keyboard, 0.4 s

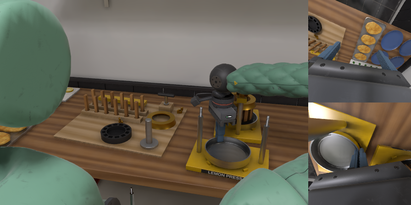R 204 532 833, 0 100 0, -17 0 98, 4. L -492 266 937, 0 100 0, -99 0 15, 110. Camera 582, -1 43 90, 100 2 0

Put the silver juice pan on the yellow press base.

R> f5 s1 x4 L> r1 s1
